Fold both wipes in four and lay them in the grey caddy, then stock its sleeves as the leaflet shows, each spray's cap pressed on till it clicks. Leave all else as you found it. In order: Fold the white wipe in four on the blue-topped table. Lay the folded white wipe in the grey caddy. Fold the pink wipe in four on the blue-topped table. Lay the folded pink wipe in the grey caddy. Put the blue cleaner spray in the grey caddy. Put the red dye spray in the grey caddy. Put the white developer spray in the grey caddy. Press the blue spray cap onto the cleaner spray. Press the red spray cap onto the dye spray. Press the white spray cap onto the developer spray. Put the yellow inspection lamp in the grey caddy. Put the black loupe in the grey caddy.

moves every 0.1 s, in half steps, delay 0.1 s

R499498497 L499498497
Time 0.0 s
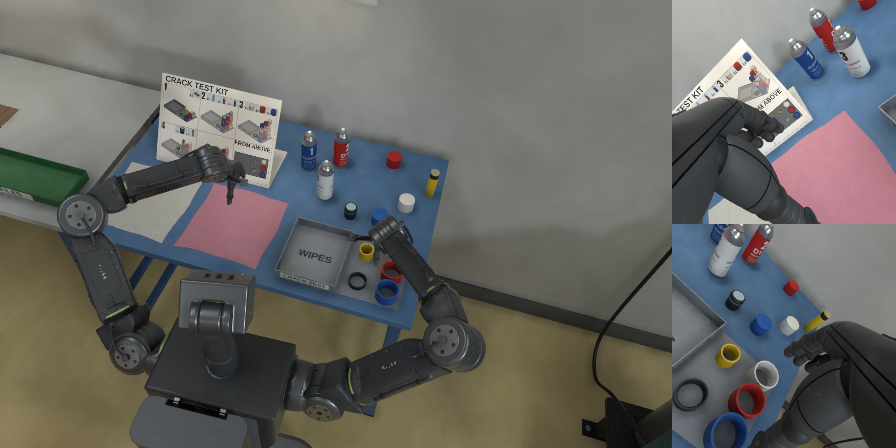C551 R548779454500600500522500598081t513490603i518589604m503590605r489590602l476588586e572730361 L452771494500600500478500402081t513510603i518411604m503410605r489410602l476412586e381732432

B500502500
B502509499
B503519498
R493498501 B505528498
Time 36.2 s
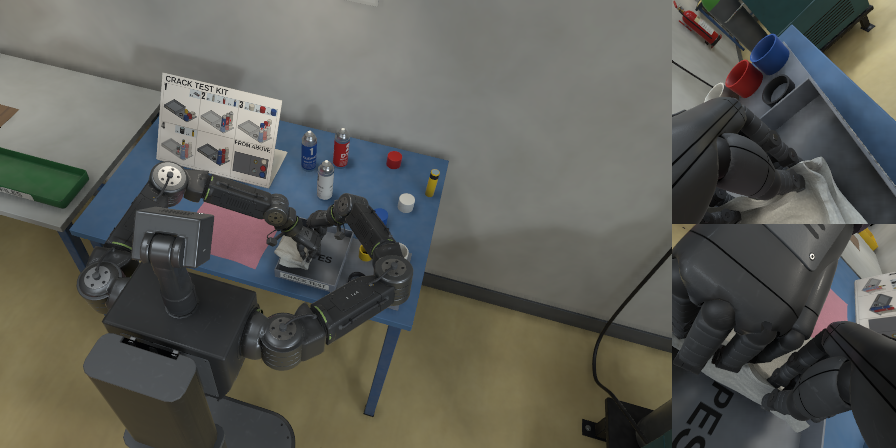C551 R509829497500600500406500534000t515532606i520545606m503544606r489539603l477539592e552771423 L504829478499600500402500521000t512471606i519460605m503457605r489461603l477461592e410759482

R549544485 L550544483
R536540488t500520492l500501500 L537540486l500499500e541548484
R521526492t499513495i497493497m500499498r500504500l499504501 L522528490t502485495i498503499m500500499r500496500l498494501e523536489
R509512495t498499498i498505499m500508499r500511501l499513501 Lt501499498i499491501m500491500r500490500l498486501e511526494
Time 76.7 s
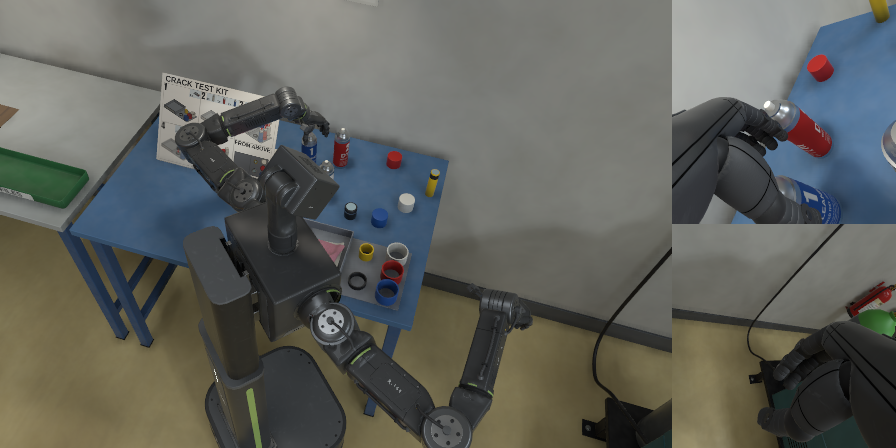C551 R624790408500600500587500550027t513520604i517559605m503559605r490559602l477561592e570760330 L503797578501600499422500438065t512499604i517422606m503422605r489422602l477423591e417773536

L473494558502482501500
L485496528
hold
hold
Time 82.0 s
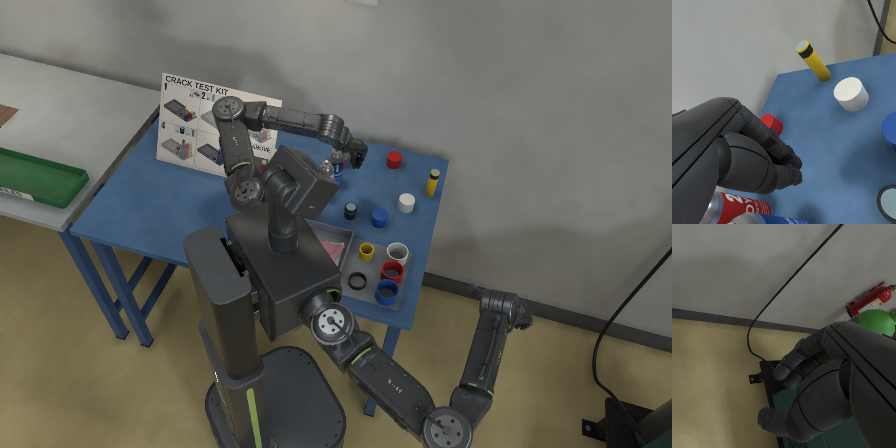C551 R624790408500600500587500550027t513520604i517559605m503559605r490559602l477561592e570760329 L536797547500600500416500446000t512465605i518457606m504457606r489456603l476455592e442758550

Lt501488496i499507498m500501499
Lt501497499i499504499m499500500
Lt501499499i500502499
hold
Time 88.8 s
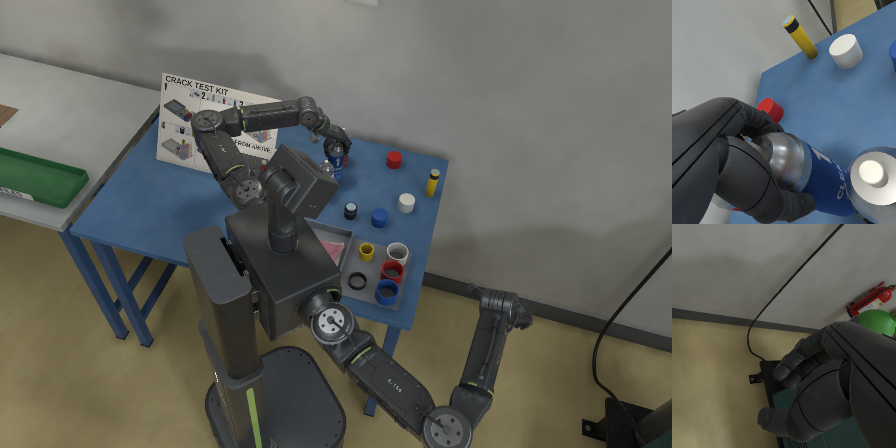C551 R624790408500600500587500550027t513520604i517559605m503559605r490559602l477561592e570760329 L521804569500600500403500475045t513488604i518430605m503431605r489437602l477436592e427766544

L503366495
L516380481500504500500
L529402461500508500500
L546448433500514500500
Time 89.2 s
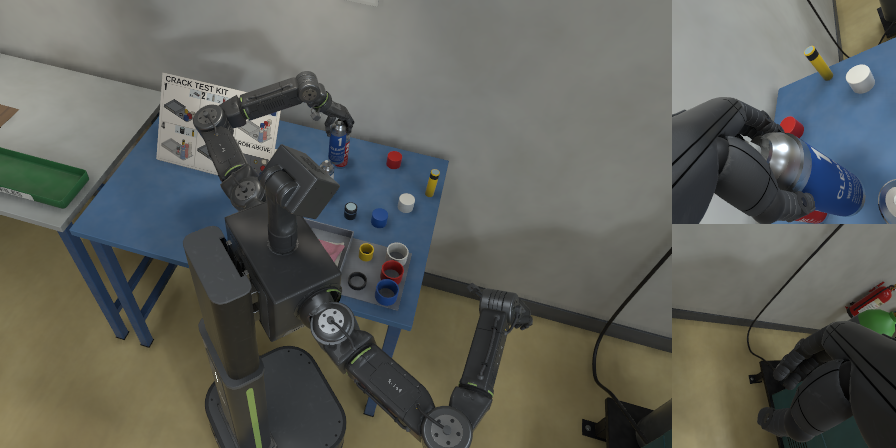C551 R624790408500600500587500550027t513520604i517559605m503559605r490559602l477561592e570760329 L522782569500600500403500476045t513488604i518430605m503431605r489437602l477436592e431762546

L557492410500518500500
Re501500503 L555528391500520500500e528482511
L547540383500520500500e525484507
L538544379500520500500e525484507
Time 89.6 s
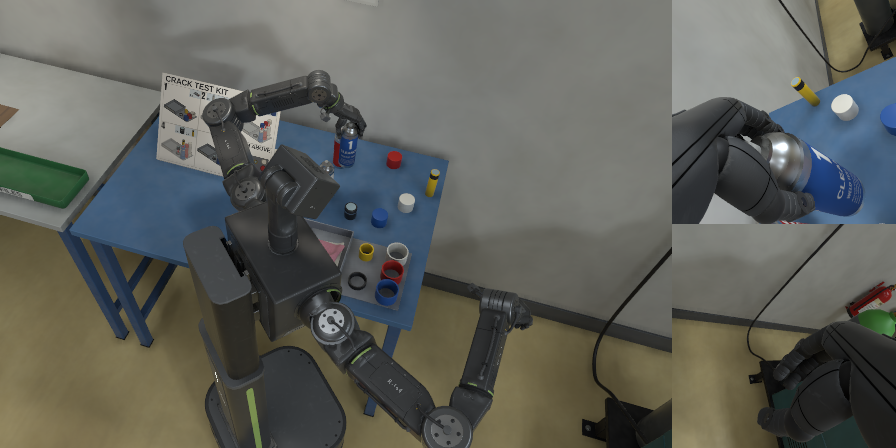C551 R624790408500600500587500550027t513520604i517559605m503559605r490559602l477561592e570760329 L531777555500600500401500485045t513488604i518430605m503431605r489437602l477436592e437759548

L535544377500522500500
L536540375498522499500
L537534376498522499500
L541526373498522499500
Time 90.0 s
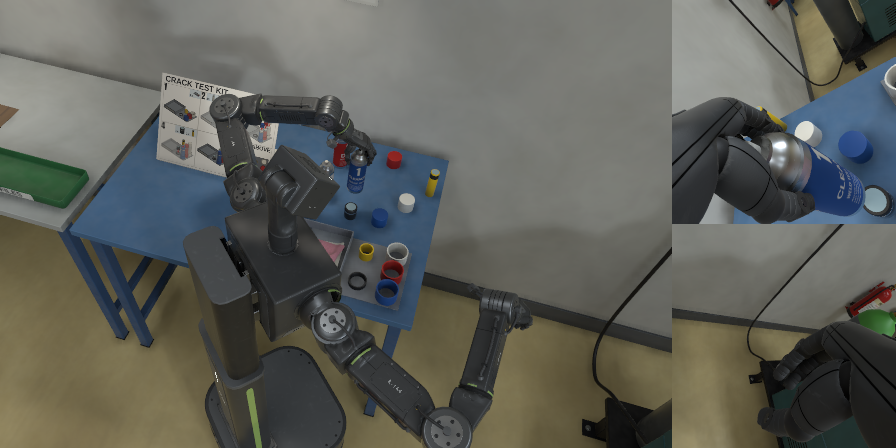C551 R624790408500600500587500550027t513520604i517559605m503559605r490559602l477561592e571760330 L537785534500600501400500497045t513488604i518430605m503431605r489437602l477436592e442756550

L541516373498524499500
L542510372498524499500e593456508
L542504372498522499500e603452501
L543502370498522499500e613450495
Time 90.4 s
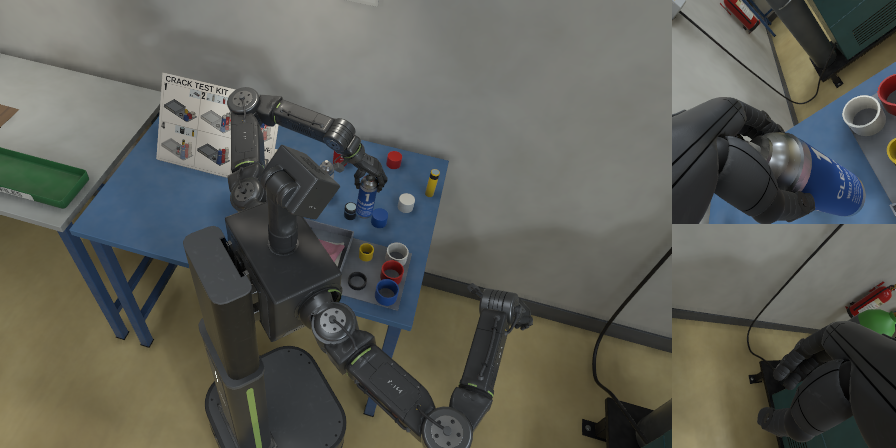C551 R624790408500600500587500550027t513520604i517559605m503559605r490559602l477561592e571760330 L545789513499600501401499511045t513488604i518430605m503431605r489437602l477436592e456750552

L541500369498522499500m501513497e619454487
L538500370498524499500e621456477
L534500370498524499500
L530502368498524499500
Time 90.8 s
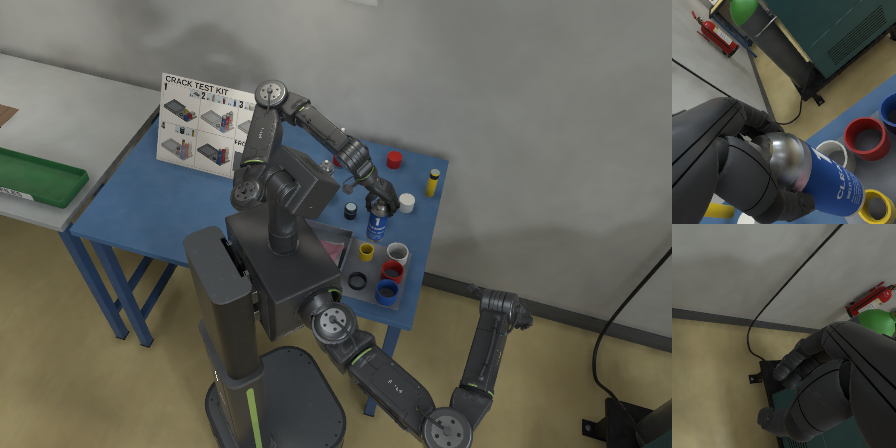C551 R624790408500600500587500550027t513520604i517559605m503559605r490559602l477561592e571760330 L552789491499600501403499524045t513488604i518430605m503431605r489437602l477436592e476742550

L528506368498522499500
L527514369498522499500e621478439
L526526378498520499500
L518546409498516499500
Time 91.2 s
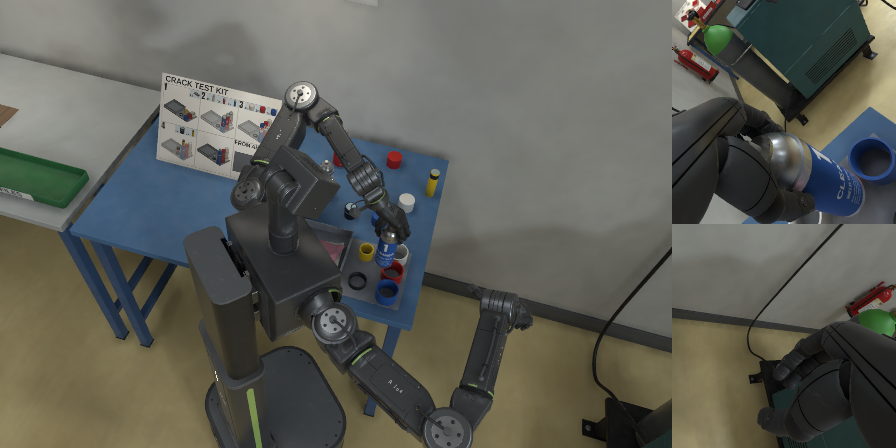C551 R624790408500600500587500550027t513520604i517559605m503559605r490559602l477561592e570760329 L557790468499600501407499536045t513488604i518430605m503431605r489437602l477436592e497736541

L511558443498510499500
L502546477
L499524493
hold
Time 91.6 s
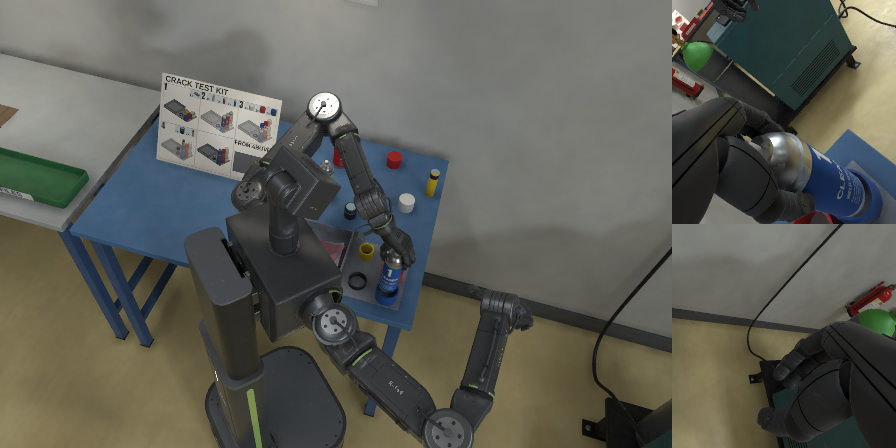C551 R624790408500600500587500550027t513520604i517559605m503559605r490559602l477561592e571760330 L560799456499600500410499543045t513488604i518430605m503431605r489437602l477436592e510739534

hold
hold
L503508503
L507520508
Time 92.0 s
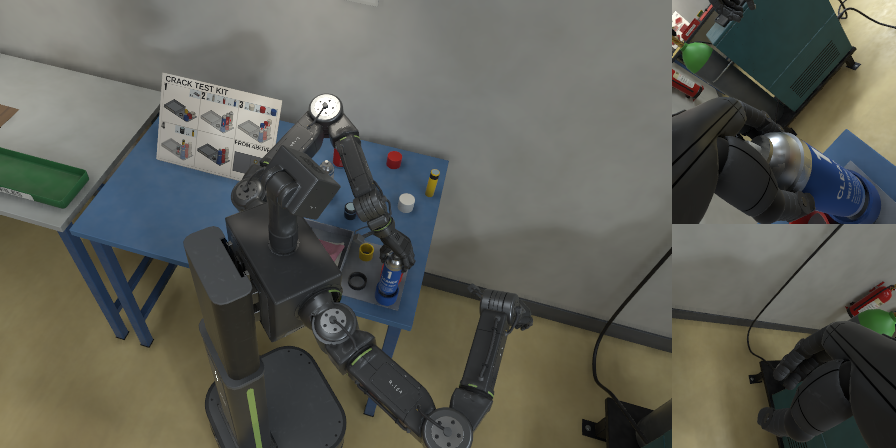C551 R624790408500600500587500550027t513520604i517559605m503559605r490559602l477561592e570760329 L560800455499600500410499544045t513488604i518430605m503431605r489437602l477436592e510740534

L507536508
L505546504
L499554502e513530500
L498552499
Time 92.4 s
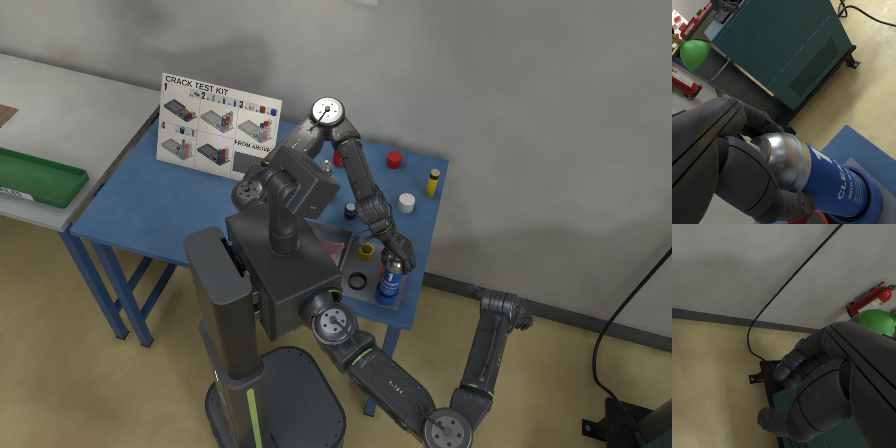C551 R624790408500600500587500550027t513520604i517559605m503559605r490559602l477561592e570760329 L561805456499600500410499544045t513488604i518431606m503431605r489437602l477436592e512744535

L497536501
L498516499499500497500
hold
hold
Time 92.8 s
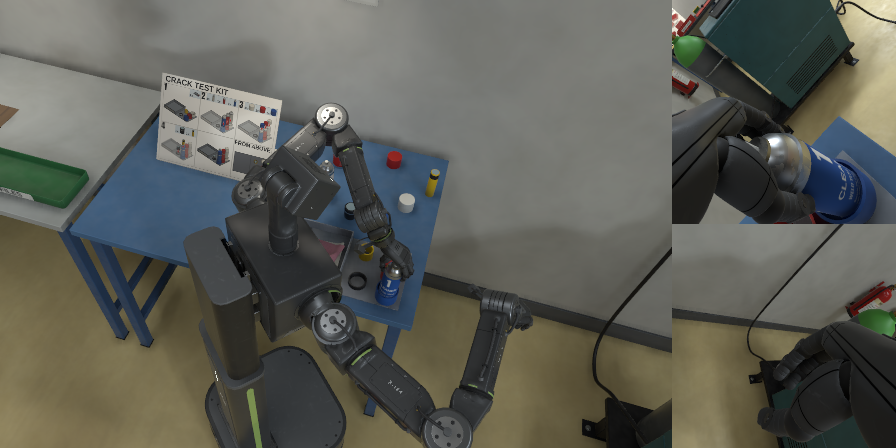C551 R624790408500600500587500550027t513520604i517559605m503559605r490559602l477561592e570760329 L561812456499600500410499544045t513489604i518431605m503432605r489438602l477436592e513747535

hold
L497498501
hold
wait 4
Lt503470493
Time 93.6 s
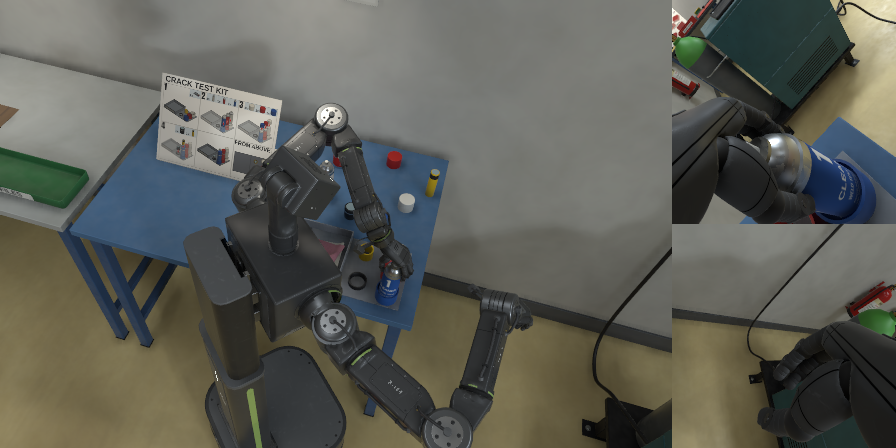C551 R624790408500600500587500550027t513520604i517559605m503559605r490559602l477561592e571760330 L561812456500600500410500544045t513489604i518431606m503432605r489438602l477436592e513748535

hold
Lt503471493i499517497m501511497
L497500501500500500500t501486498i499508499m500505499
Lt499500500i500499500m500499500
Lt499501500r500499500l500499500
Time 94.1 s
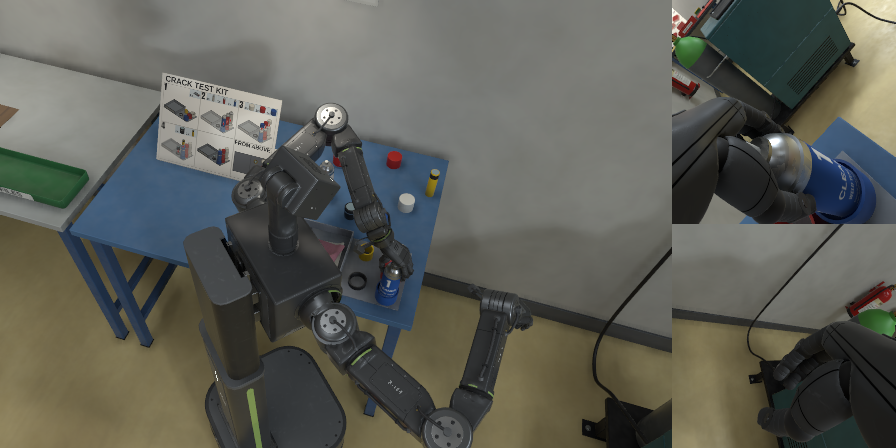C551 R624790408500600500587500550027t513520604i517559605m503559605r490559602l477561592e571760330 L561812456499600500410500544045t513489604i517431605m503432605r489438602l477436592e513748535

Lt500501500i500498500m500498500r500498500l500498500
Lt500501500i500498500m500498500r500497500l500497500
Lt500502500i500497500m500497500r500496500l500496500
Lt500510500i500492500m500492500r500487500l500488499
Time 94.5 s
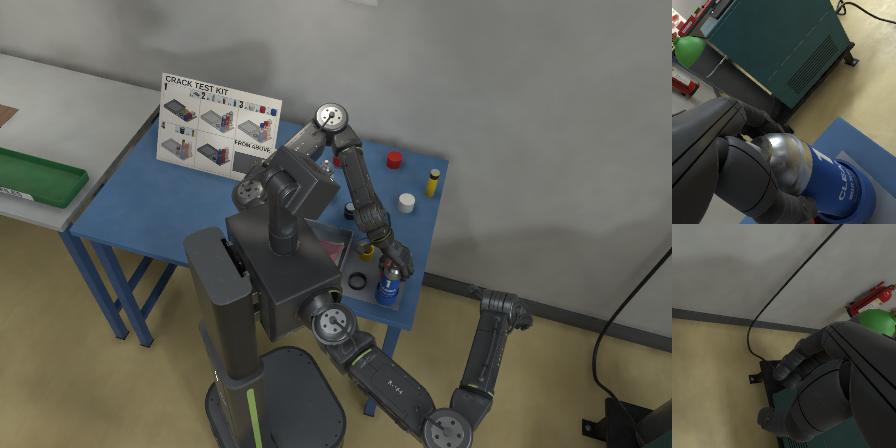C551 R624790408500600500587500550027t513520604i517559605m503559605r490559602l477561592e571760330 L561812456499600500410499544050t513492604i518429605m503429605r489436602l477434592e513748535

Lt500510500i500494500m500494500r500488500l500489499
Lt500506500i500497500
Lt499500500
Lt500497500
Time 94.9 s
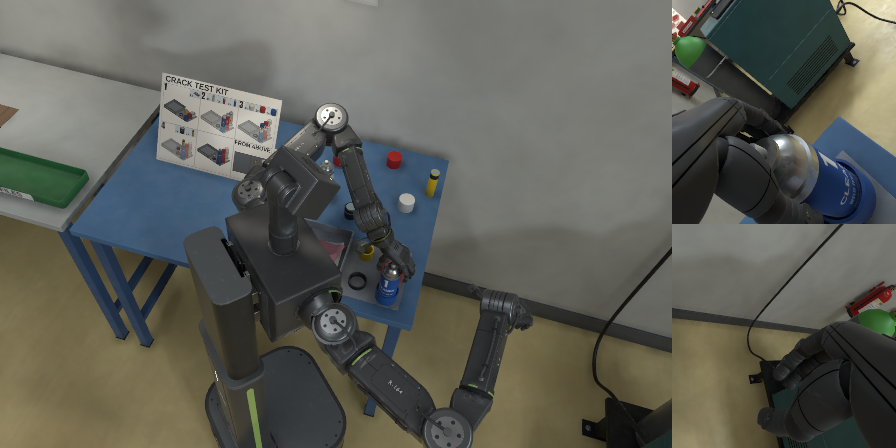C551 R624790408500600500587500550027t513520604i517559605m503559605r490559602l477561592e571760330 L561812456499600500410500544066t513501605i518422606m503423605r489423602l477422591e513748535

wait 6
L495498502
hold
hold
hold
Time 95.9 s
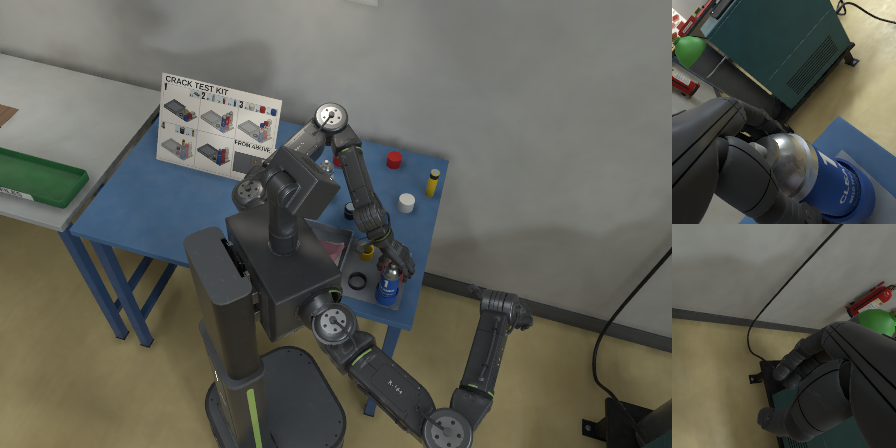C551 R624790408500600500587500550027t513520604i517559605m503559605r490559602l477561592e571760329 L561812456499600500410500544063t513498605i518422606m503423605r489423602l477422590e513748535

L497494501
L499468502
L498438504t500501500r500499500l500499500
L497412512501498498500
L490408526501496498500
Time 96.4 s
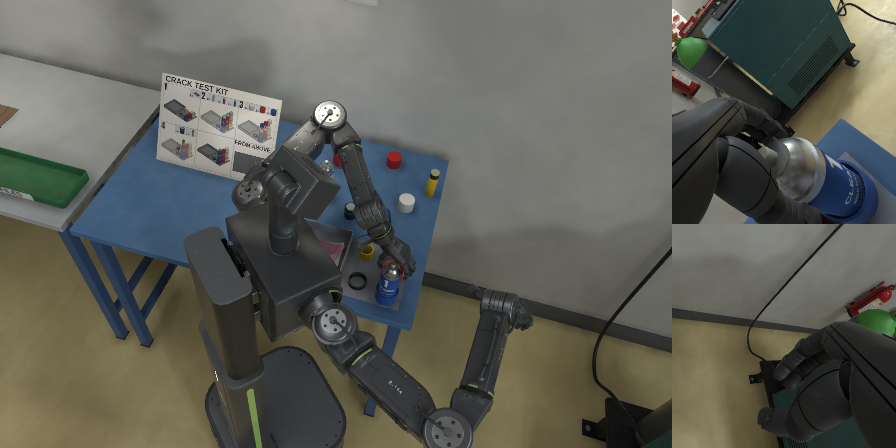C551 R624790408500600500587500550027t513520604i517559605m503559605r490559602l477561592e571760329 L561808457499600500410500544064t513499605i518422606m503423605r489423602l477422590e512745535

L480432563500488500500e428464533
L470464598500482500500e403488552
L464488625500478500500e386510560
L463498633500476500500e378524558
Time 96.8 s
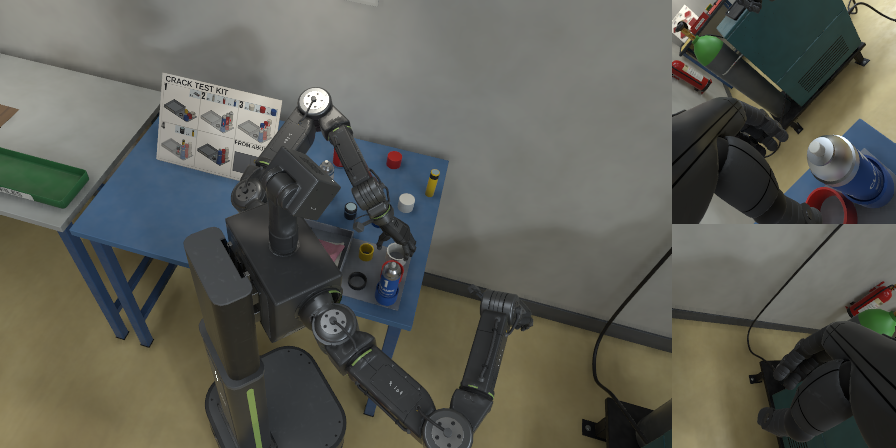C551 R624790408500600500587500550027t513520604i517559605m503559605r490559602l477561592e571760330 L559795465500600500408500538064t513499605i518422606m503423605r489422602l477422591e501738540

L463500633500476500500
L463502633502476501500
L463502633502474501500
L463502633502474501500
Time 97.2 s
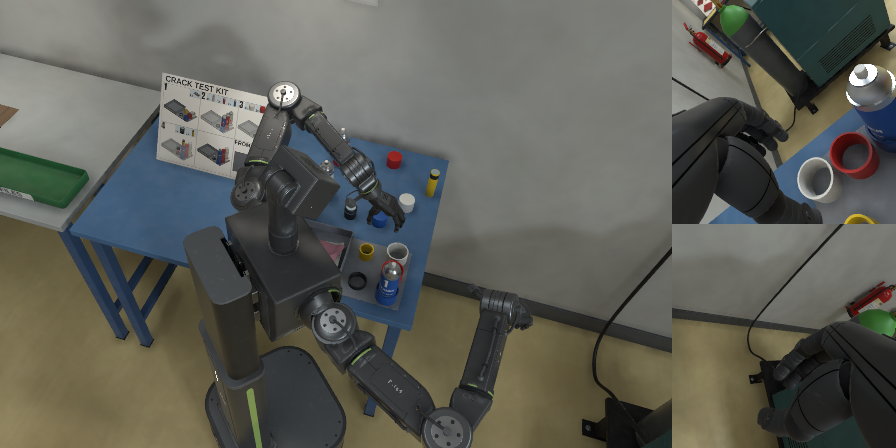C551 R624790408500600500587500550027t513520604i517559605m503559605r490559602l477561592e570760329 L553795488501600499403501525064t513499605i518422606m503423605r489422602l477422591e479743550

L462502634502474501500
L462502634502476501500
L462502634502476501500
L463502633502476501500
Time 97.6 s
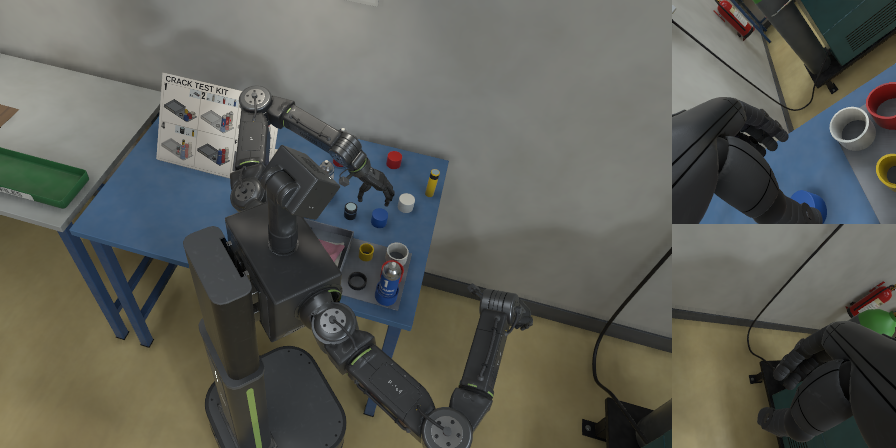C551 R624790408500600500587500550027t513520604i517559605m503559605r490559602l477561592e570760329 L548795511501600500401501510064t513499605i518422606m503423605r489422602l477422591e459751552

L463502633502474501500
L463502633500474500500
L462502634502474501500
L462502634502476501500
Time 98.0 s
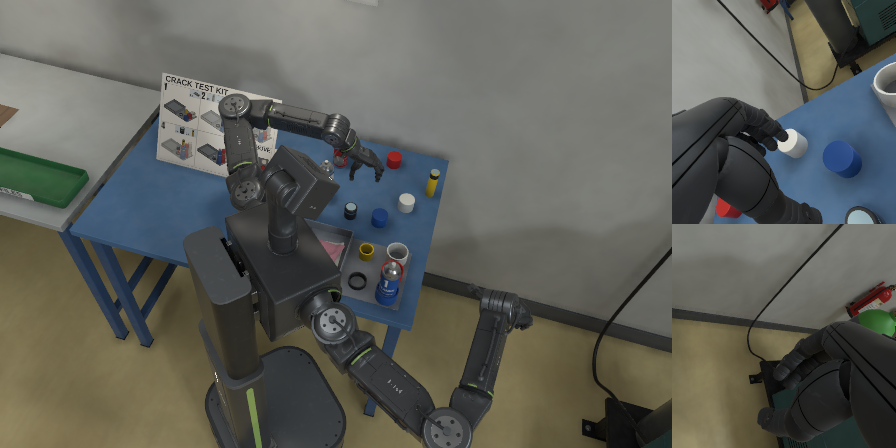C551 R624790408500600500587500550027t513520604i517559605m503559605r490559602l477561592e571760330 L542795534501600499400501496064t513499605i518422606m503423605r489422602l477422591e445757551

L465502634502476501500
L465500634502476501500
L465500634502474501500
L463500633502474501500
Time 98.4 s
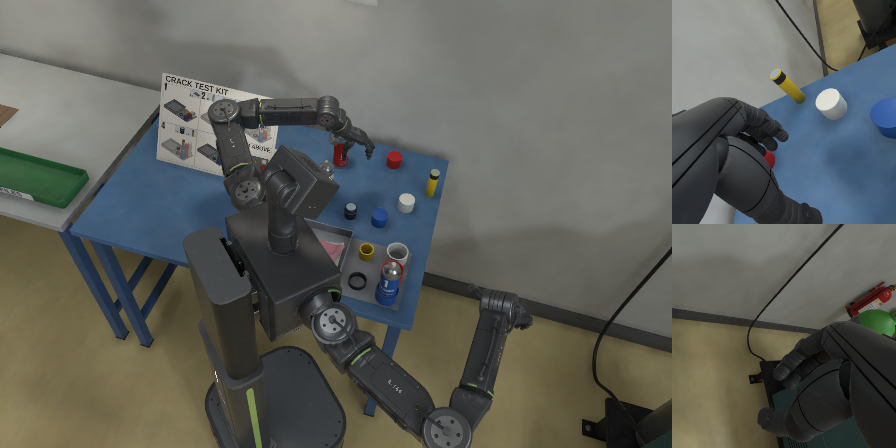C551 R624790408500600500587500550027t513520604i517559605m503559605r490559602l477561592e571760330 L536795557501600499402500482064t513499605i518422606m503423605r489422602l477422591e439761549

L463502633502474501500
L464502631502476501500
Re501500503 L468502617502478501500e514490504
L473500597502482501500e516488503
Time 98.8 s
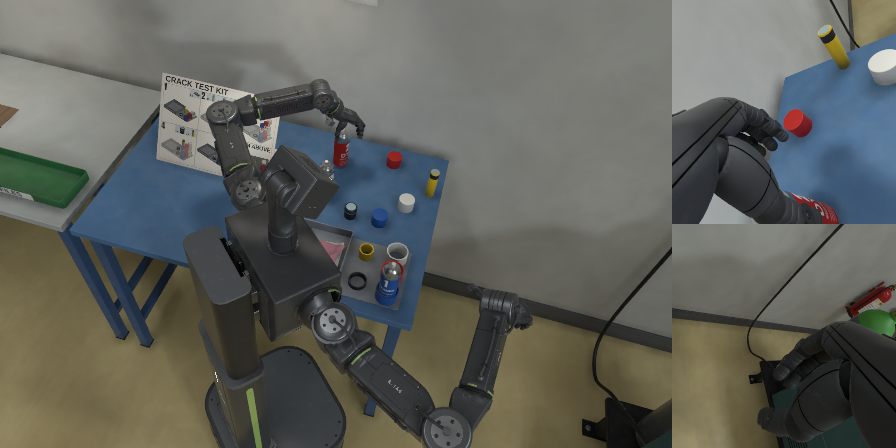C551 R624790408500600500587500550027t513520604i517559605m503559605r490559602l477561592e571760330 L530796580501600499405500467064t513499605i518422606m503423605r489422602l477422591e438761549

L482500562502488501500
hold
hold
L498498499
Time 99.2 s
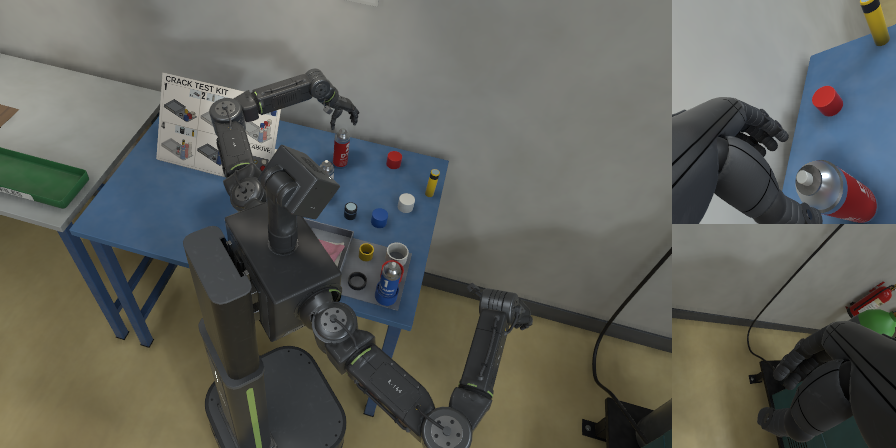C551 R624790408500600500587500550027t513520604i517559605m503559605r490559602l477561592e571761330 L527796593500600499408500460064t513499605i518422606m503423605r489422602l477422591e440760549

hold
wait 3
L501498498
hold
hold
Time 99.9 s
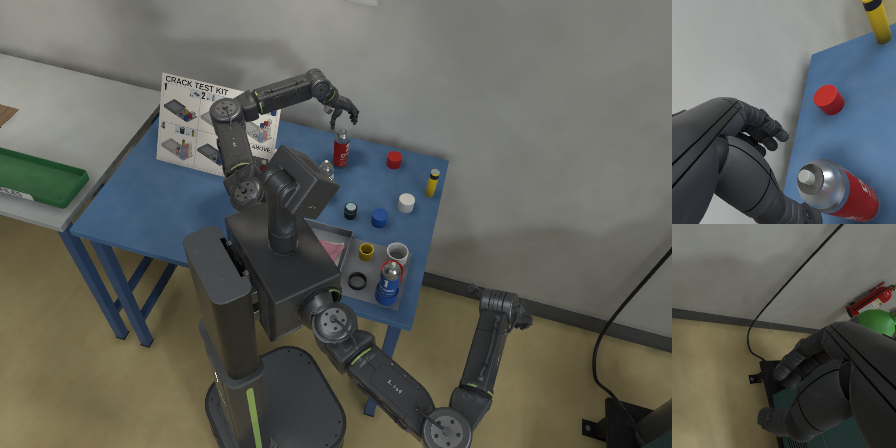C551 R624790408500600500587500550027t513520604i517559605m503559605r490559602l477561592e571761330 L527796593500600500409500460064t513499605i518422606m503423605r489422602l477422591e440760549

L499498497
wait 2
L497522497
L497546497t500497500i500502500m501503500r500502500l500503501
L497568497t500495500i500504500m501505500r500504500l500505501
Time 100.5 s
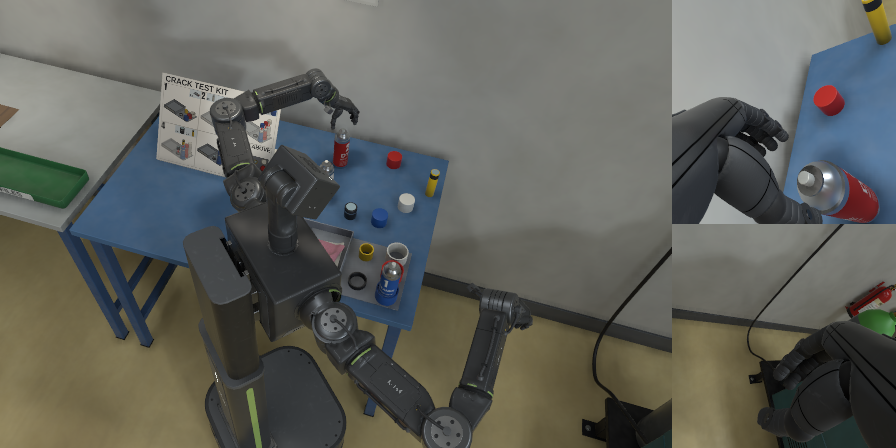C551 R624790408500600500587500550027t513520604i517559605m503559605r490559602l477561592e571761330 L527796593500600500409500460064t513499605i518422606m503423605r489422602l477422591e440760550

L498572499m500505500r500504500l500505501
L498570499t500495500i500504500m500505500r500504500l500503500
L498560499t500496500i500504500m500505500r500505500l499500499
L497540497t500496500i500504500m500505500l499499499
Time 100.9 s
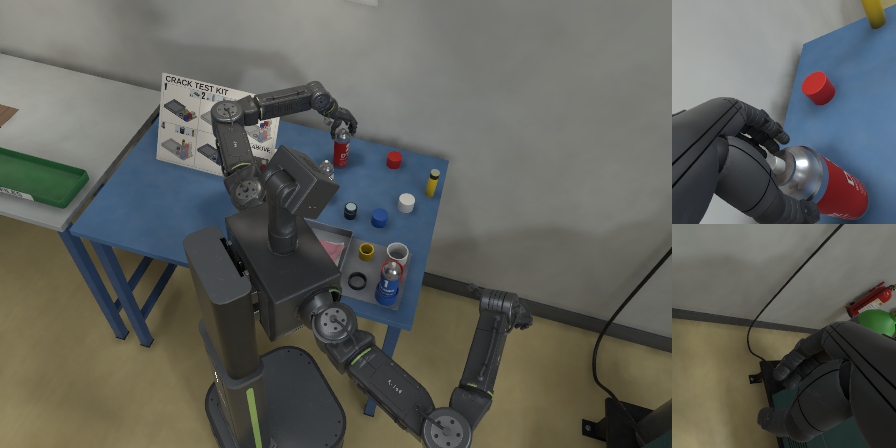C551 R624790408500600500587500550027t513520604i517559605m503559605r490559602l477561592e571761330 L527808593500600500409500460054t513494605i518427606m503428605r489426602l478430593e440762549

Lt500496500i500504500m500505500r500505500l499498498
Lt499500500i500504500m500500499r500505500
Lt500501500i500504500m500499500r500505500
Lt500493500i500502500m500502500r500504500l500504499
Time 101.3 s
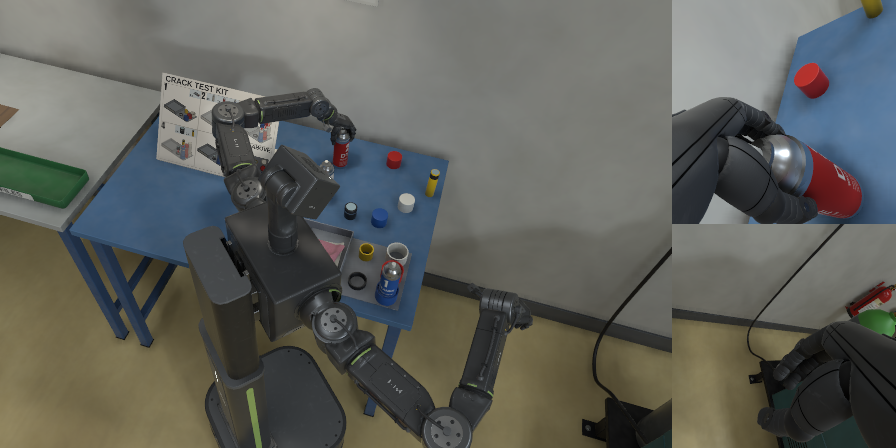C551 R624790408500600500587500550027t513520604i517559605m503559605r490559602l477561592e571761330 L527814593500600500409500460048t513492605i518431606m503431605r489432602l477431592e440763549

Lt501480497i500507499m500506499
Lt502470494i500513498m500509499
Lt503470493i499515498m500509498
Lt503470493i499518497m501512498r500502500l500502500
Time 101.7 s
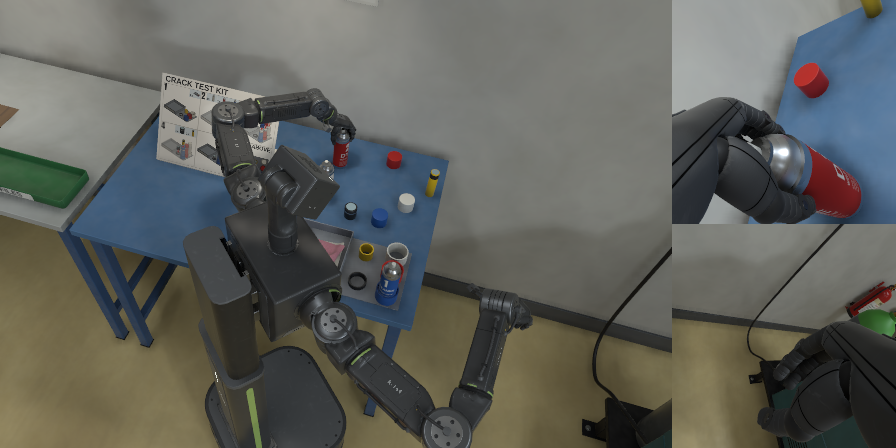C551 R624790408500600500587500550027t513520604i517559605m503559605r490559602l477561592e571761330 L527814593500600500409500460045t513489604i518431605m503431605r489436602l477434591e440763549

L500494500
L501464498
L502434492t502470492
L510426459501506498500
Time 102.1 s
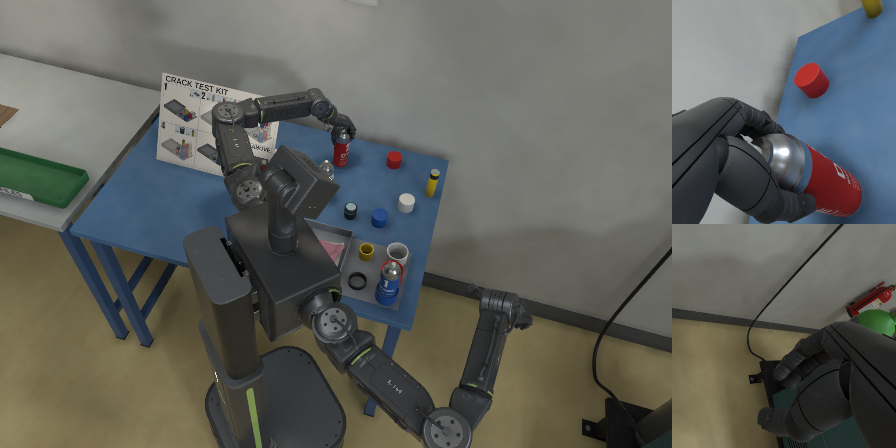C551 R624790408500600500587500550027t513520604i517559605m503559605r490559602l477561592e571761330 L527813593500600500409500460045t513489605i518431605m503431606r489438602l477436591e440763549

L523440422500510500500
L533462390502514501500
L538476379500514500500
L541486373500514500500
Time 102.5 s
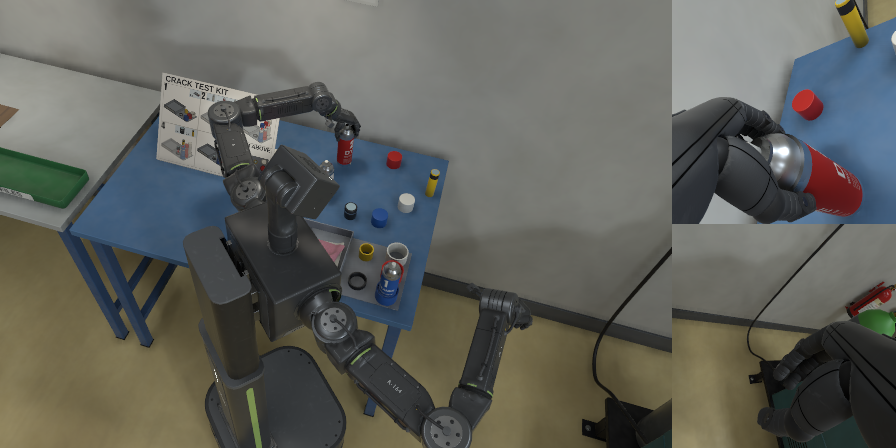C551 R624790408500600500587500550027t513520604i517559605m503559605r490559602l477561592e571761330 L530802583500600500407500464045t513488605i518431605m503431606r489438603l477436591e438762549

L541488373498514499500
L539488373500516500500e522484506
L539488373498516499500e532476508
L539488373500516500500
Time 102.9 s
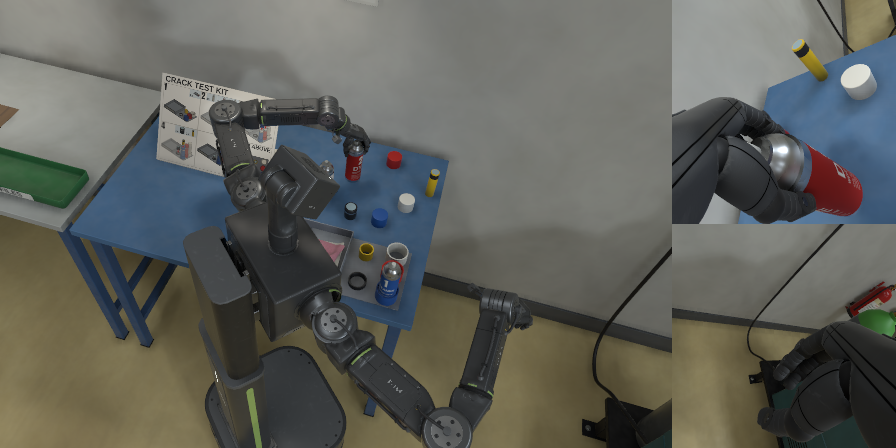C551 R624790408500600500587500550027t513520604i517559605m503559605r490559602l477561592e571761330 L537800561500600501404500472045t513488605i518431605m503431606r489438603l477436591e440761549

L539488373498514499500
L539488373500514500500
L539488373498516499500
L539488373498516499500
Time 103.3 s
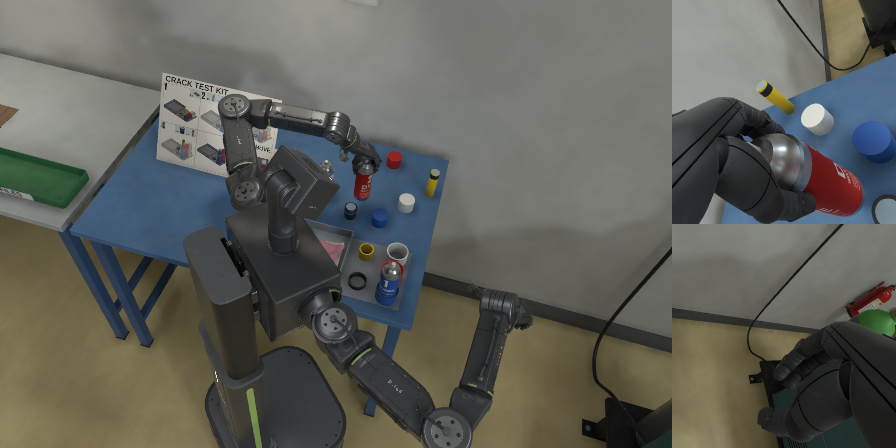C551 R624790408500600500587500550027t513520604i517559605m503559605r490559602l477561592e571761330 L544798540500600501402500480045t513488605i518431605m503431606r489437603l477436591e447756551

L538488374498516499500e586460505
L538488374498514499500e595456500
L538488374500514500500e602452494
L538486374500514500500t501471492m500513497e610456487
